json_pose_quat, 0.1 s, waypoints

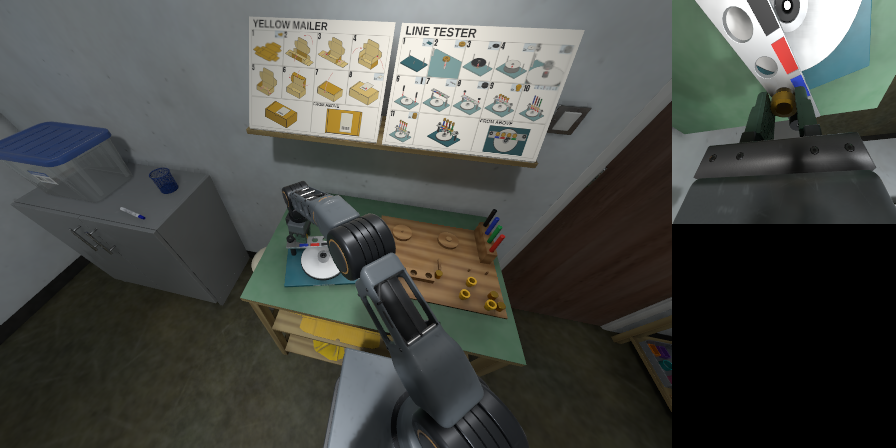R 505 413 123, -1 0 -100, -100 2 1, 28. Base. Camera 17 184 774, 65 15 -74, 22 -98 0
{"arm": {"position": [0.505, 0.413, 0.123], "rotation": [0.003, 0.699, -0.716, -0.003], "gripper": 0.028}, "base": [0.000, 0.000, 0.000]}

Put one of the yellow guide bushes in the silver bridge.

{"arm": {"position": [0.505, 0.413, 0.119], "rotation": [-0.001, 0.699, -0.716, -0.005], "gripper": 0.018}, "base": [0.000, 0.000, 0.001]}
